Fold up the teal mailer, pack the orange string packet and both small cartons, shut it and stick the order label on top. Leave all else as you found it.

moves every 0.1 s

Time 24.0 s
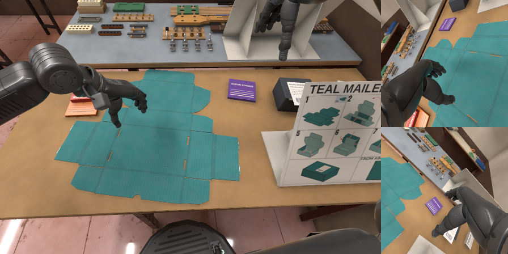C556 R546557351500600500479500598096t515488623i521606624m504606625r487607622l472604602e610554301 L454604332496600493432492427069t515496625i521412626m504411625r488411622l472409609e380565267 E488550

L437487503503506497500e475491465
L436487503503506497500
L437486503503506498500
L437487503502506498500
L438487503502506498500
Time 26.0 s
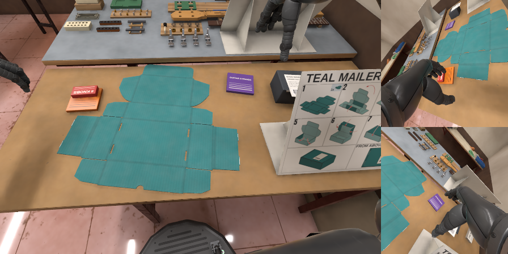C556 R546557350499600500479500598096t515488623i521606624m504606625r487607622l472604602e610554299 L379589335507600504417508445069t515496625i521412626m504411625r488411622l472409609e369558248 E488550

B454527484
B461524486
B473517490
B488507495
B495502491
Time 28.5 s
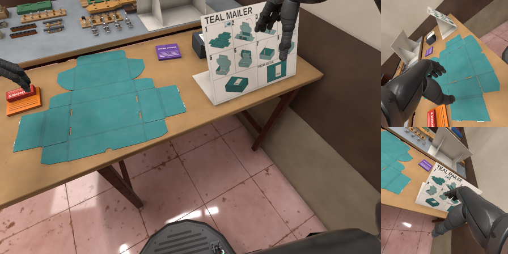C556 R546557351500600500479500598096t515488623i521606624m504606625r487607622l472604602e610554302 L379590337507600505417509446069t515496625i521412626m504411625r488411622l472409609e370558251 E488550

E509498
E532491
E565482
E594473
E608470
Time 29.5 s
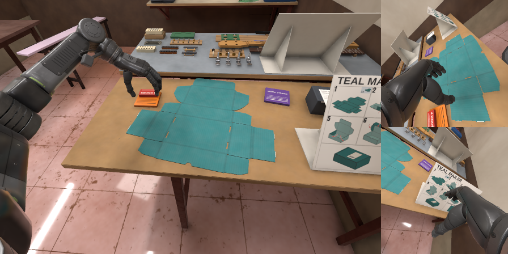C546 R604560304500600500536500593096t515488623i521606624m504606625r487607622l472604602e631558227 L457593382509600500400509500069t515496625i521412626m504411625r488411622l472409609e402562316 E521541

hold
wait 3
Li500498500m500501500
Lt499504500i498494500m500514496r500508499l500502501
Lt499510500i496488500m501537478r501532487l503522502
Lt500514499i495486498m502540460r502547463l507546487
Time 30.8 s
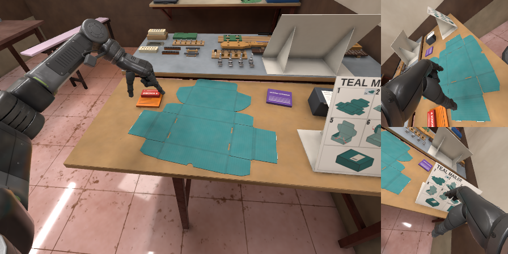C546 R605560303500600500536500593096t515488623i521606624m504606625r487607622l472604602e631558226 L457593383509600500400509500070t515512623i515398625m506456576r490460568l479462563e402562316 E521541

Rm500499500 Ll500499497
Ri498500500m500485500r500492501l500499501
Ri496500500m500453485r500462496l502480507
Ri495500500m501445465r502437471l505448498
Rm502460454r502448450l507438471
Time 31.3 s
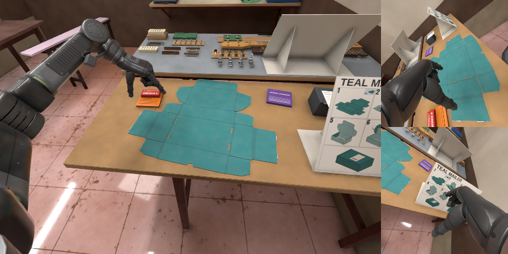C546 R605560303500600500536500593080t515488623i517606624m504560610r488565615l474579609e631558226 L457593383509600500400509500072t515512623i515394624m506456574r490460566l478461560e402562316 E521541

Ri498500500m502483465r502475452l505460452
Rr501496474l502488464
Rl500501483
hold
Rr500500499
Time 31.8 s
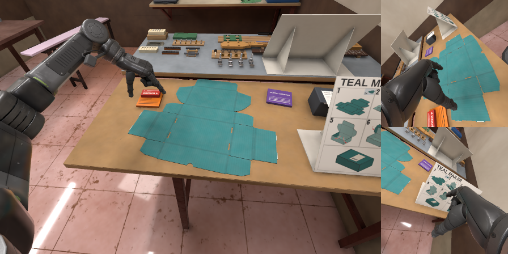C546 R605560303500600500536500593071t515488623i515606624m506543575r490540567l478539561e631558226 L457593383509600500400509500072t515512623i515394624m506456574r490460566l478461560e402562316 E521541

R498500499500499501500l500500499
R495502501499498503500
R490505502499496504500
R486508503498494506500
R482509504498492509500e499502502
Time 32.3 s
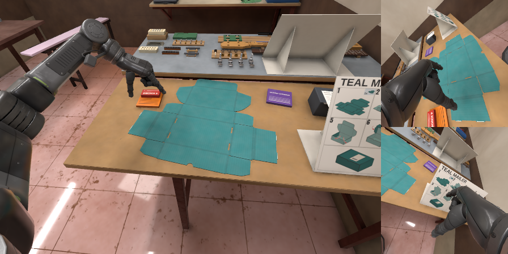C546 R601563304494600498531504595071t515488623i515606624m506543575r490540567l478539560e631559228 L457593383509600500400509500072t515512623i515394624m506456574r490460566l478461560e402562316 E521541

R478510505497491512500e499502503
R474511504497490513500e499504503
R469513504497489516500e498507505
R466511504497489519500e498508504
R463509503497489521500e498508505
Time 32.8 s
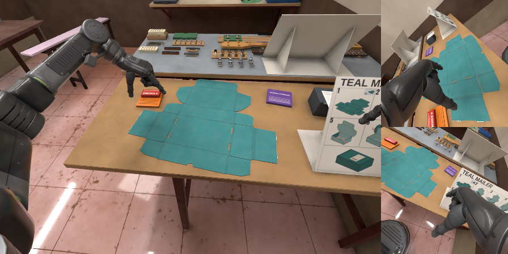C546 R586569306470595489511515598071t515488623i515606624m506543575r490540567l478539560e630561229 L458593383509600500400509500072t515512623i515394624m506456574r490460566l478461560e403562316 E521541

R460507502496489524500e497509506
R459503502496489527500e497510506
R459498503496491529500e496511507
R460495503495493531500e496513507
R463489505494495534500e496513506
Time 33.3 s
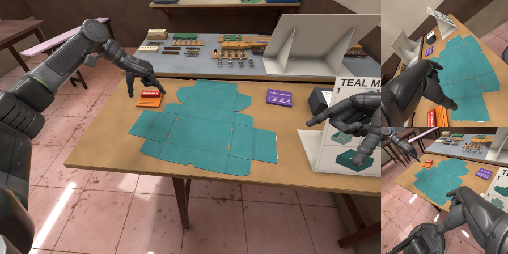C546 R563569308433569474484521597071t515488623i515606624m506543575r490540567l478539560e628567233 L457593383509600500400509500072t515512623i515394624m506456574r490460566l478461560e402562316 E521541

R467484507493497536500e495514506
R473481511492500537500e495515506
R480479516491503538500e494516506
R489479523488506540500e493517507
R498480529486509540500e493517505
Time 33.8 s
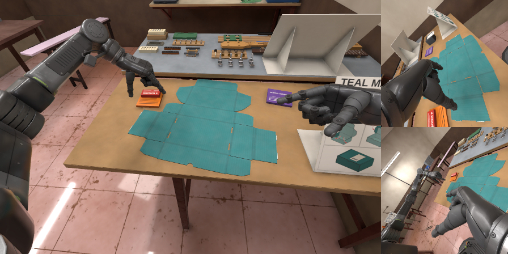C546 R549557315405509469471521594071t515488623i515606624m506543575r490540567l478539560e625574236 L457593383509600500400509500072t515512623i515394624m506456574r490460566l478461560e402562316 E521541

R507486535483513539500e493518505
R512492542478515540500e491519505
R508497547469515543500e488520510
R495499546459510545500
R482503540453504546500
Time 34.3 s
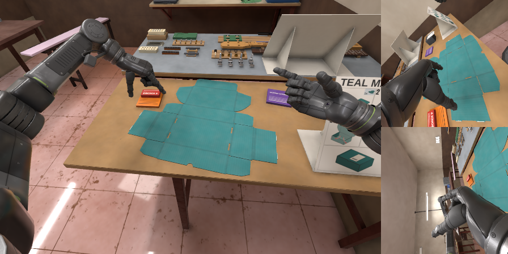C546 R552551339423436506470544585071t515488623i515606624m506543575r490540567l478539560e620583241 L457593383509600500400509500072t515512623i515394624m506456574r490460566l478461560e402562316 E521541

R474508533452500546500
R471518527451498544500
R468527523450497544500
R471534519449499544500
R485537517449502542500e487506514
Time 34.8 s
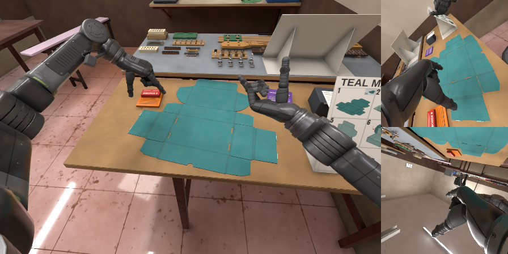C546 R540561356482432571424556534071t515488623i515606624m506543575r490540567l478539560e610592250 L457593383509600500400509500072t515512623i515394624m506456574r490460566l478461560e403562316 E521541

R506533516451505538500e498491510
R523527514456508532500e506482507
R525525508460508529500e508481505
R522525502461509527500e508481505
R518524496462509525500
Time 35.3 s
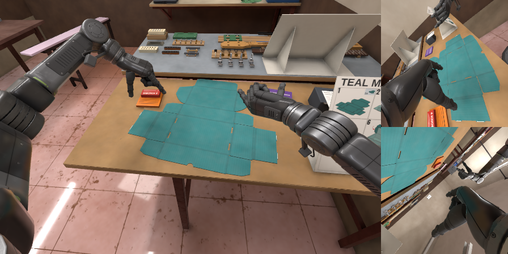C546 R549580363514504599403520513071t515488623i515606624m506543575r490540567l478539560e612586253 L458593382509600500400509500072t515512623i515394624m506456574r490460566l478461560e403562316 E521541

R516523490463509523500
R515522485465509521500e507482502
R513518481466510519500e507481502
R510514478467509517500e506482502
R507510476469509516500e505484501
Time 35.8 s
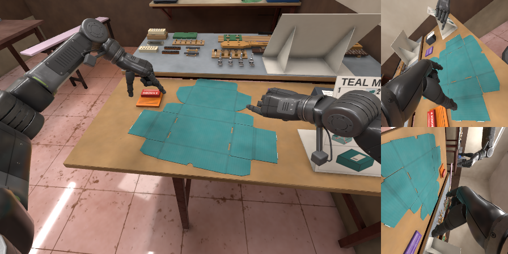C546 R555593355516567573403495525071t515488623i515606624m506543575r490540567l478539560e615577254 L458592382509600500400509500072t515512623i515394624m506456574r490460566l478461560e402562316 E521541

R506506475471508515500e505485500
R504502474474507513500e504486500
R502499475476506512500e503487500
R501496475478506510500e503488500
R501495477480505509500e503490500
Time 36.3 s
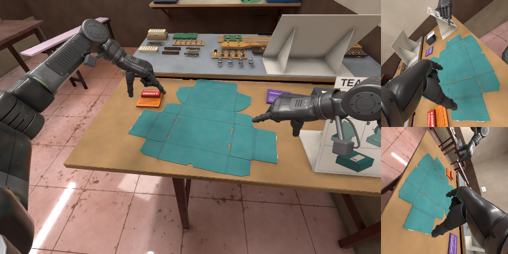C546 R557596341504594534410489541071t515488623i515606624m506543575r490540567l478539560e618570253 L457593383509600500400509500072t515512623i515394624m506456574r490460566l478461560e403562316 E521541

R501494479482504508500e502491500
R500493482485503507500e502493499
R500493484488502505500e501494500
R500495487490502504500e501496500
R500495490493502503500e501496500
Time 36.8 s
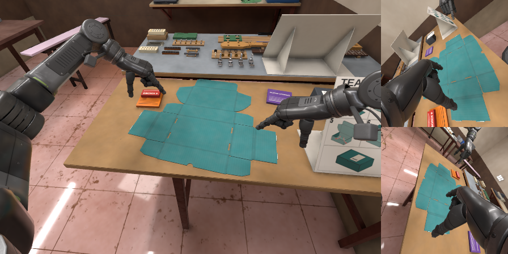C546 R556594331494599509413491549071t515488623i515606624m506543575r490540567l478539560e619566253 L458593383509600500400509500072t515512623i515394624m506456574r490460566l478461560e403562316 E521541

R500496493495501502500
hold
R501498498
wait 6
R501499498
hold
hold
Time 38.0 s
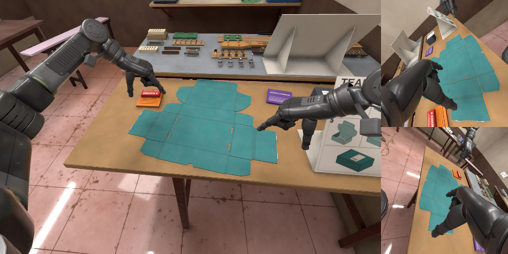C546 R556593329493600504414492550071t515488623i515606624m506543575r490540567l478539560e619565253 L457593383509600500400509500072t515512623i515394624m506456574r490460566l478461560e402562316 E521541

hold
R500501499e499505501 L501501499e502505501
R500507499e497520503 L501507499e504518503
R500516499e496535506 L501516499e506532504
R501525500499500501500e496544507 L501524499499500500500e506541505
R501529500e497545507 L501529500e505543505
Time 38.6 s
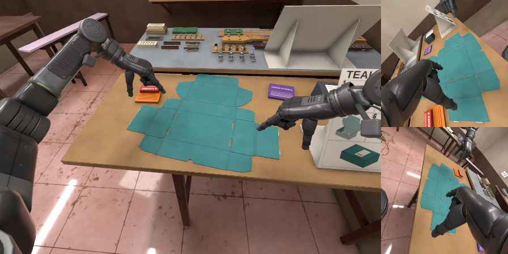C547 R555594327492600504414491550071t515488623i515606624m506543575r490540567l478539560e617572252 L457594380509600499400509500072t515512623i515394624m506456574r490460566l478461560e403567315 E521541

R501527499e498542507 L501527499e504540505
R500521499e500535507 L501521498500500501500e503535505
R500519498e500532507 L500518498e502532505
R500519498e500532508 L500518498e502531505
R500518499e500532508 L501518499e502532505
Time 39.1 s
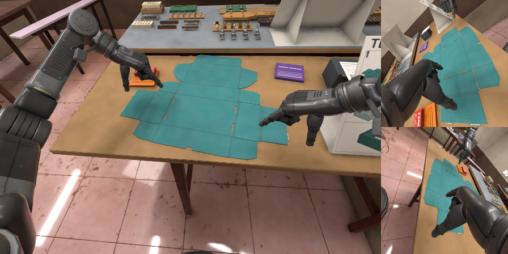C551 R552593320492600503414491550071t515488623i515606624m506543575r490540567l478539560e614577248 L453593373508600499400508500072t515512623i515394624m506456574r490460566l478461560e401572309 E521541

R500518499e500533509 L501518499e503534506
R500515498e501532510 L501514498e503534507
R500507498501500499500e500525510 L500505498501500499500e504527507
R501498498e498512507 L500498498e504514504
Le503504502
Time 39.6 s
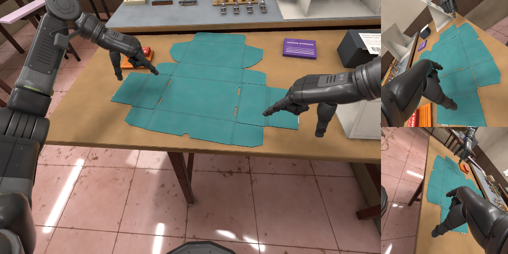C554 R549586313493600504414492550071t515488623i515606624m506543575r490540567l478539560e611578245 L450586365509600500400509499072t515512623i515394624m506456574r490460566l478461560e399574303 E521541

L500498497
hold
hold
hold
Le496493500
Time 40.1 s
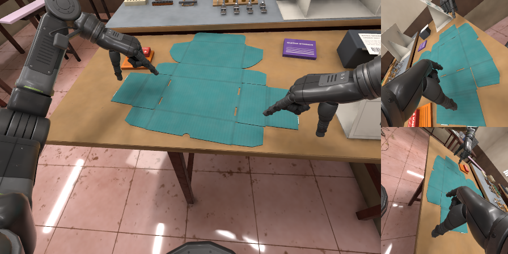C554 R549586313493600504414492550071t515488623i515606624m506543575r490540567l478539560e611578246 L450586365509600500400509499072t515512623i515394624m506456574r490460566l478461560e399574304 E521541

Le491486498
Le488482497
L500499499e489482497
Le491483498
Le492483498
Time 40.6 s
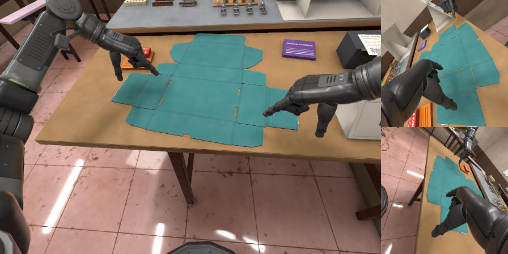C554 R550586313493600504414492550071t515488623i515606624m506543575r490540567l478539560e612578246 L450586366509600500400509499072t515512623i515394624m506456574r490460566l478461560e394566303 E521541

Le493484498
Le494484499
Le495486499
hold
R500499499
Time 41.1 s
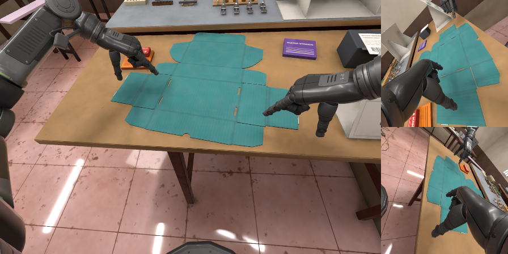C554 R549586313493600504414492550071t515488623i515606624m506543575r490540567l478539560e611578246 L450586365509600500400509499072t515512623i515394624m506456574r490460566l478461560e390558301 E521541

hold
hold
R503503503t500501500i500499500 L493503497t500495501i500501500
R506507507t500506502i500494502 L486507496t500488502i500506502
R507510509t500511501i500489501 L482509495t500485501i499511502
R507510509t500514500i500485498 L483509495t500487496i500515499
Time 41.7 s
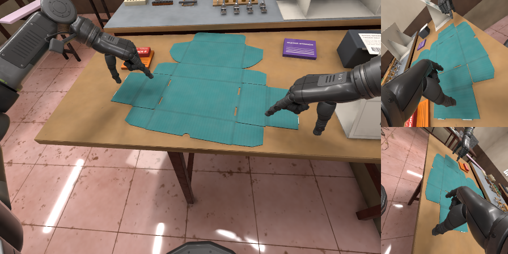C554 R551589316493600504413492549062t515494625i515599626m506543575r490540567l478539560e611579246 L446588364509600500400509499058t515501625i515400626m506456574r490460566l478461560e388559299 E521541

R508509510t500511498i500488496 L483509495t500489491i500512497
R508509510t500509493i500490489 L483509495t501488484i500509490
R508509509t500511486i500489484 L482508495500500501500i501510484
R508509509t501510485i500496492 L483509495t500496492i500507488
R507509509t500504491i501497493 L483509495t500499497i500503493
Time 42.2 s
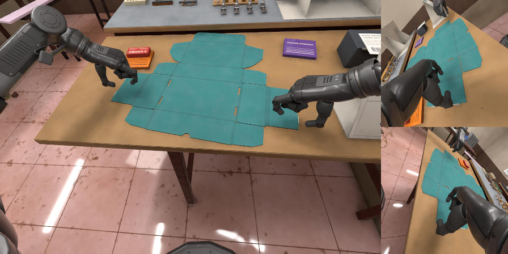C554 R555594321493600504413492549032t516514612i516579610m506543575r490540567l478539560e610581247 L436594362508600500400508499031t516485608i516421610m506456574r490460566l478461560e384559294 E521541

R507509510t499502498i500499499r500500499 L483509495t498499499i500501498
R507509510t500506500i501493498m500500498r500501498l501500498 L482509496t500500499
R507508509t500502499i500499500m500500499r500500499l501500499 L484508496
R505505505t501506498i501495498m500500498r500500498l501500498 L490505496
R502501501501500501500t500498498i500503499m500500501r500500501l500500501
